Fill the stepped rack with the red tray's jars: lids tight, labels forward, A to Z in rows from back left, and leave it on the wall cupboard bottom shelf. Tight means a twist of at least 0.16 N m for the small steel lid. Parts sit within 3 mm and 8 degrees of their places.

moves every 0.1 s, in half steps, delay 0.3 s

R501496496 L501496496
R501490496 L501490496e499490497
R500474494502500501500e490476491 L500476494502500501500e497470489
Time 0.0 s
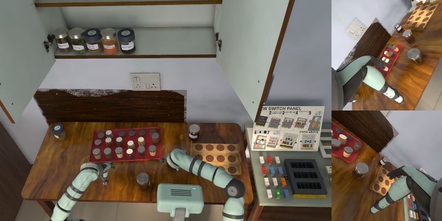C547 R508823459500600500534500594081t513490603i518589604m503590605e562778394 L415823442500600500465500406081t513510603i518411604m503410605e365821376

R499456491503500499500e485454482 L499458491e495450484
R499444491503500499500e482446479 L499446489503500499500e494436485
R500440494e481446481 L500440494e496434492
R501452496e485456487 L501450498e496442499
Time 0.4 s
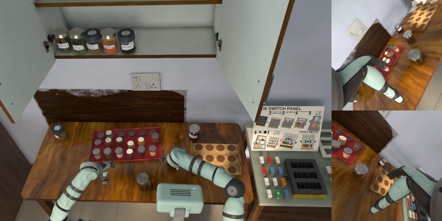C547 R508819459500600500534500594081t513490603i518589604m503590605e561775392 L414820442500600500465500406081t513510603i518411604m503410605e365818375

R504460501e487460489 L502458501e496448499
R504462501e489462490 L504462501e496452499
R503464499e488464492 L503464499e496454499
R503464499e488464492 L503460497e496454501
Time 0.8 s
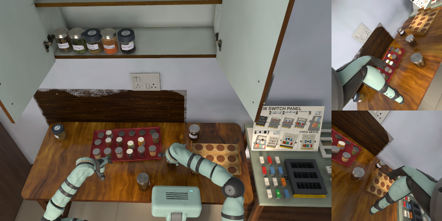C547 R507807458501600501534499594081t513490603i518589604m503590605e558762387 L414808441501600501465501406081t513510603i518411604m503410605e363805372

R503462499e485462493 L503458499500500500500e497452503
R502472501499500502500e487466496 L502468501e497454503
R503486503e490476499 L504482501499500502500e497466501
R504498501 L502494501e499488504
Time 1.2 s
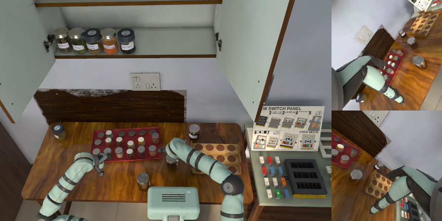C547 R508799458501600501534499594081t513490603i518589604m503590605e555753384 L414800441501600501465501406081t513510603i518411604m503410605e363794372

R503500499500500500500 L502498501500500500500
hold
R501494498500500500500
hold
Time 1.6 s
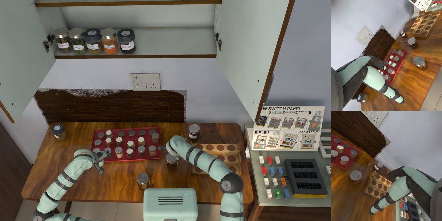C547 R508798459500600500535500594081t513490603i518589604m503590605e553747384 L414798442500600500465500406081t513510603i518411604m503410605e362787372

hold
R498498493498500506500
R493508489494502517500
R484520484490504530500e520514509
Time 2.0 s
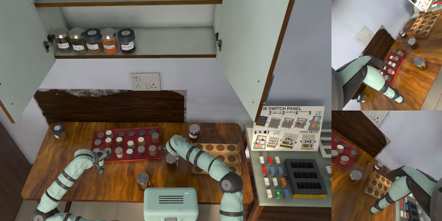C547 R508798459500600500534500594081t513490603i518589604m503590605e553748384 L415797442500600500465500406081t513510603i518411604m503410605e362788372

R475526479484506541500e528520509
R467524472478510554500e541528511
R461518466474514567500e553536513
R458506463467520580500e564544511
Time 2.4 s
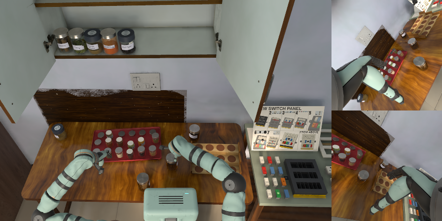C547 R504801457483598494536512593081t513490603i518589604m503590605e556749384 L415797442500600500465500406081t513510603i518411604m503410605e362788372

R458488461460528590500e571552507
R468464464450536599500e577560504
R485442474442542605500e583568496
R511424487435548609500e586574488
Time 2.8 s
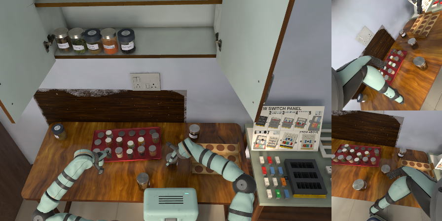C547 R495804451442579481532544584081t513490603i518589604m503590605e567756386 L414797442500600500465500406081t513510603i518411604m503410605e362787372

R542412501425554612500e590578475
R578410517416558613500e590582464
R615422529410558613500e588582451
R644448535404558614500e583578439
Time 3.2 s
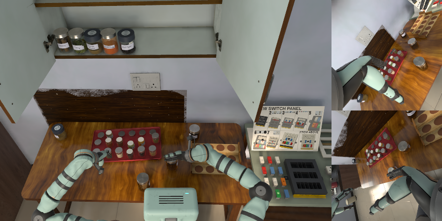C547 R490791446401506490501588548081t513490603i518589604m503590605e585769385 L415797442500600500465500406081t513510603i518411604m503410605e362788372

R664480533400556610500
R675514524399554608500
R673546506398550605500
R659574485400548600500
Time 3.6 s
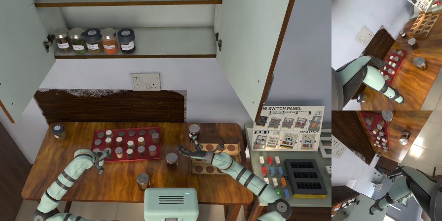C547 R514773454436444553435576501081t513490603i518589604m503590605e605784374 L415797442500600500465500406081t513510603i518411604m503410605e362788372

R639594462402546592500e541536408
R614606441405544584500e532528409
R587612421407542577500e524514413
R562608407413542566500e518500420
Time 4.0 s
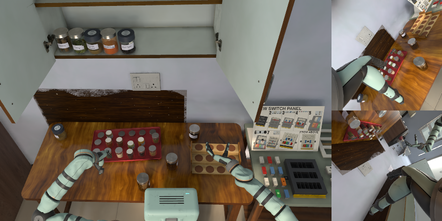C547 R553784458502485599400504503081t513490603i518589604m503590605e618796355 L415797442500600500465500406081t513510603i518411604m503410605e362788372

R543602396418540557500e512492426
R524590390422536550500e507488433
R510576392427532541500e504484444
R500560397435528531500e499478458
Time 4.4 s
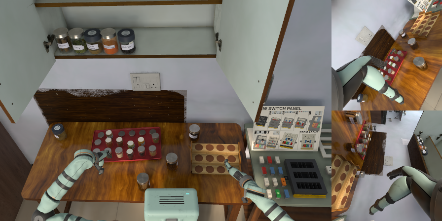C547 R574811441520558579419465547081t513490603i518589604m503590605e624799335 L415797442500600500465500406081t513510603i518411604m503410605e362788372

R496546404444524524500e497478465
R494536416452520518500e499486470
R493526432461516515500e497490482
R493516451472510510500e497490489
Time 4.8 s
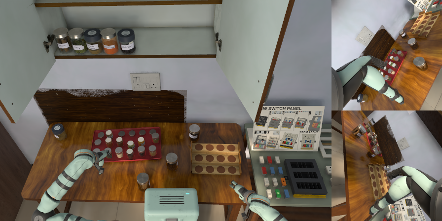C547 R577831414508596528447481583081t513490603i518589604m503590605e625795322 L415797442500600500465500406081t513510603i518411604m503410605e362788372

R495506469482506504500e499494496
hold
R500498494497500501500
hold
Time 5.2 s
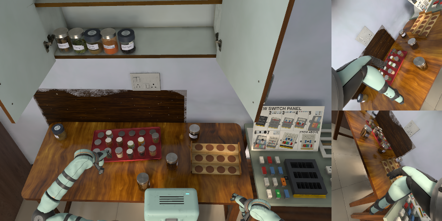C547 R575836401501600504457497590081t513490603i518589604m503590605e624792316 L415797442500600500465500406081t513510603i518411604m503410605e362788372

hold
hold
hold
hold
R499496496
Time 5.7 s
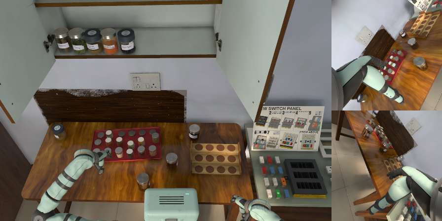C547 R575837399500600500458500591081t513490603i518589604m503590605e624791316 L415797442500600500465500406081t513510603i518411604m503410605e362787372

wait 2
R501496498
L501498498
L501506498
L501516498498500499500e500514506
L504528501497502497500e498532512
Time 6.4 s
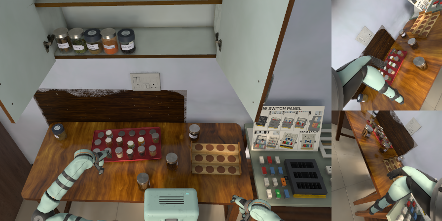C547 R575837399500600500458500591081t513490603i518589604m503590605e624791316 L415797442500600500465500406081t513510603i518411604m503410605e362787372

L508540503497504497500e498538512
L516550501497506497500e501544517
L527556501495508496500e503552524
L542562501496512494500e506558534
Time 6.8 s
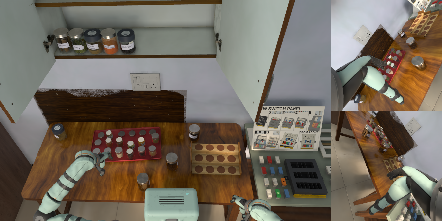C547 R575837399500600500458500591081t513490603i518589604m503590605e624791316 L415803442501600498464499407081t513510603i518411604m503410605e362791373

L558564502496516494500e514564540
L575562497496522492500e521566551
L589558491498528493500e529564558
L602552485499532496500e537560567
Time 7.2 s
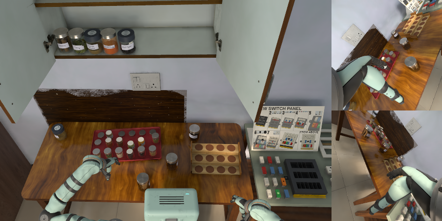C547 R575837399500600500458500591081t513490603i518589604m503590605e624791316 L423817443504600495457497410081t513510603i518411604m503410605e362802378

L610542479503536497500e544550571
L612534472505538497500e550542573
L609524464505538497500e554532573
L598516459506536500500e555524569
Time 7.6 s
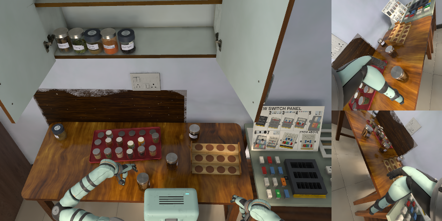C547 R575836399500600500458500591081t513490603i518589604m503590605e624791316 L441828442506599492441496419081t513510603i518411604m503410605e368816391

L583510458508534501500
L570506460508530501500
L554504463506524502500
L537502470506520502500e529498528
